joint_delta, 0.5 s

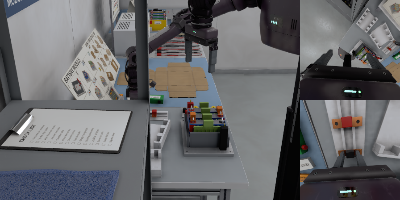R joints 52 47 -81 31 -58 3 105, 473 -536 31, 0 0 -100, 53 85 0, 35. L joints 121 5 -112 79 -78 34 161, 512 -6 439, 0 0 -100, 0 -100 0, 110. Torso joints 917. Base. Camera 1206 872 829, -45 -78 -42, -86 51 -2

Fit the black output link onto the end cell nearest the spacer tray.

R500496499494500502498479 B500500500
